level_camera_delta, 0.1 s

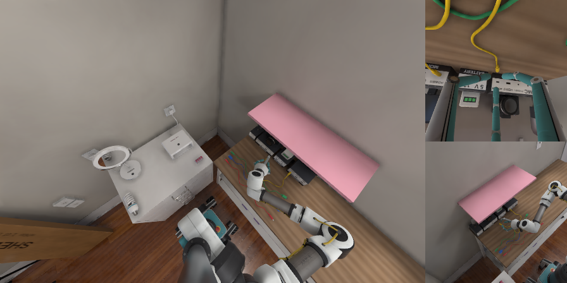R 375 949 346, 51 61 60, -52 -33 79, 33, tips 0 -22 199, 20 12 199, -21 12 200. Base. Camera 1761, 0 88 47, 100 0 0

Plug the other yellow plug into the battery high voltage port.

R500500501500500500497t500505500i495497500m500500500 B500500500
